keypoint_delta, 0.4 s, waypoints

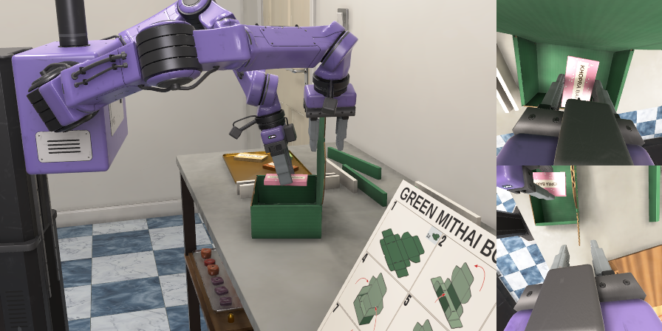R 151 305 1219, -1 95 31, 100 0 5, 43. L 78 422 1387, 25 97 -3, -14 1 -99, 55. Base. Camera 539, -1 27 96, 100 3 0

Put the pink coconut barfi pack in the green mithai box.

R500500500 L505500473507500507496501499 B500500500
